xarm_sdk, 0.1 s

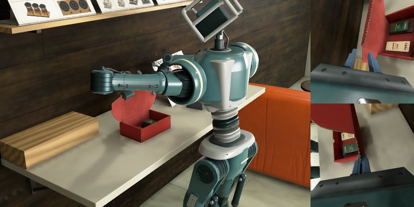R 530 -131 169, -1 64 -77, 100 2 1, 2. L 477 150 250, 69 -47 -55, -63 -2 -77, 35. Base. Camera -819 1331 830, 63 -69 -34, -74 -67 -1
right.set_servo_cartesian([530.4, -130.6, 168.7, 179.0, -39.8, 92.1])
right.set_gripper_position(17)
left.set_servo_cartesian([476.7, 149.8, 250.3, -125.6, -17.9, -111.8])
left.set_gripper_position(267)
base.move(0.0, 0.0, 0.0)

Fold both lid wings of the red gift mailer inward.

right.set_servo_cartesian([530.5, -130.5, 169.1, 178.9, -39.9, 92.1])
right.set_gripper_position(0)
left.set_servo_cartesian([484.0, 159.8, 246.3, -133.7, -23.0, -110.0])
base.move(0.0, -0.2, 0.0)
